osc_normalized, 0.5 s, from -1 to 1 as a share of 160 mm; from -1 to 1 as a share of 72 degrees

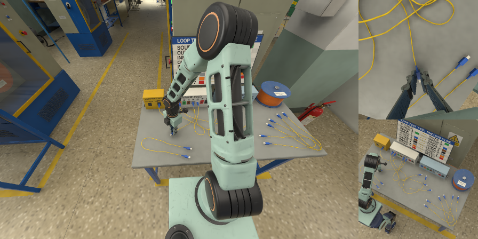R 415 146 31, 0 1 -100, -77 -63 0, 12. Base. Camera -4 132 701, 61 -3 -79, -5 -100 0

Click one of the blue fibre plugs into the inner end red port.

[0.340, -0.402, 0.356, 0.005, 0.003, -0.581, 1.00, 0.000, 0.000, 0.000]
